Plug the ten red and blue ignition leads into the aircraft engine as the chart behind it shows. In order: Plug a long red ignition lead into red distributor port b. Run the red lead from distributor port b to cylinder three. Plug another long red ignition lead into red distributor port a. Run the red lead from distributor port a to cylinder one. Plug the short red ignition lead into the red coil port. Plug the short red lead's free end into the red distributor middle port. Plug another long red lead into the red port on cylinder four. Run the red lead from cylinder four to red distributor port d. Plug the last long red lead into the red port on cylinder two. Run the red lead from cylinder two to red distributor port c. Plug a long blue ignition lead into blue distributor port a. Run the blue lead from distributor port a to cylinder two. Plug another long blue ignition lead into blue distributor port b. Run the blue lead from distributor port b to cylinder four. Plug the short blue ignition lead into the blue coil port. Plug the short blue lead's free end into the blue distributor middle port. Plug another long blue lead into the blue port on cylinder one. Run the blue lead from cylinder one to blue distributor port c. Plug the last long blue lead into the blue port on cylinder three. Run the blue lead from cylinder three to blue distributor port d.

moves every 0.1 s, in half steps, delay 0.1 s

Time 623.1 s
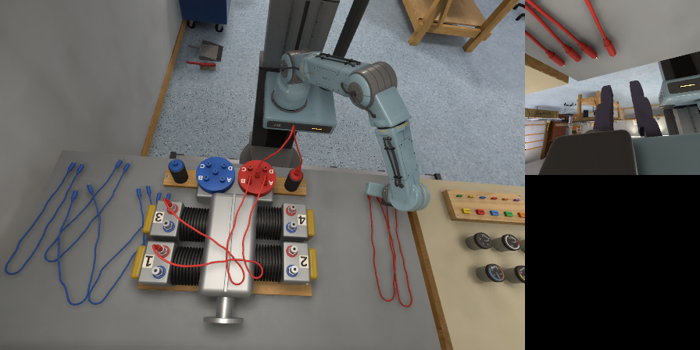C562 R626699346513586550402504520021e581612379

R522550507526484502500
R513554506516490502500
R505546504507496500500
R501526502
R500506500
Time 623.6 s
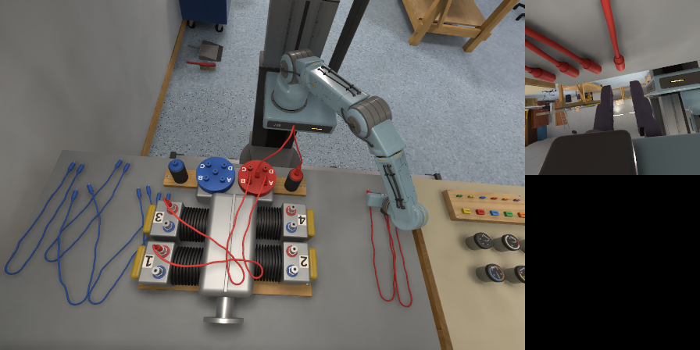C562 R630711348505574567400499508021e587633372

hold
hold
hold
R498510511513500498500
R495522522524498496500
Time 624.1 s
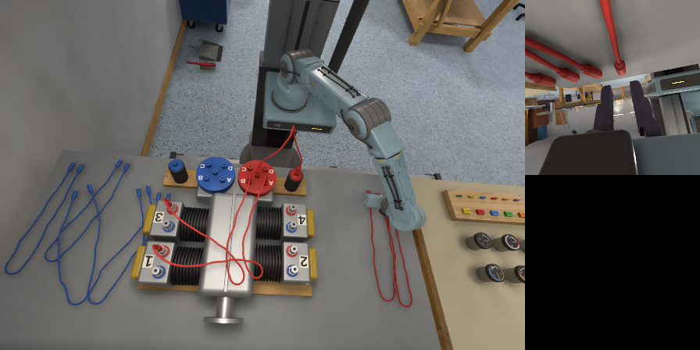C562 R630712348505574568400500508021e587633371

R495528518521498498500
R497526514512498500500
R498524508
R499522506
hold
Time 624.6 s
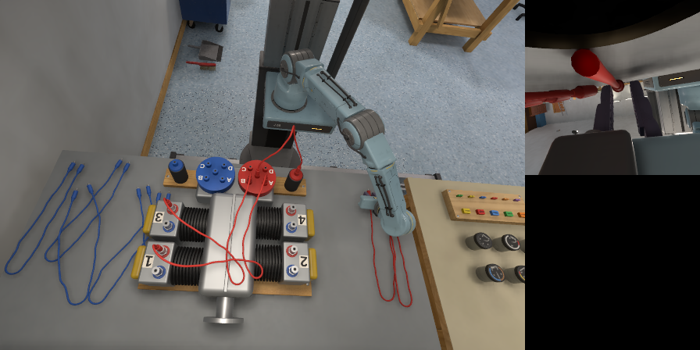C562 R629719352505564577400500507021e587642369

R500504500
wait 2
R500504500500500500490
R500504500500500500490
R500504500500500500490
R503504501500500500486
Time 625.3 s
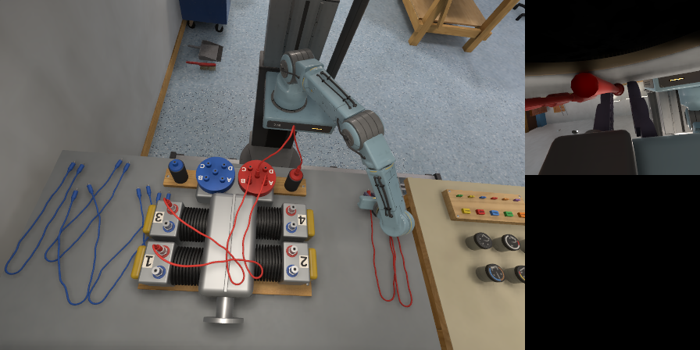C562 R629720352505564577400500507014e587642369

hold
hold
R503484501
R500446500
R491416497494502502500
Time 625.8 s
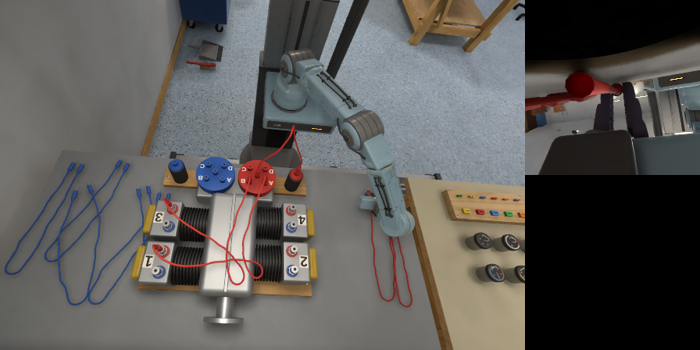C562 R629719352505564577400500507012e587642369

R475410490486504504500
R458414484479506509500
R441422479473508510500
R433428475467510512500
R430428474466510513500
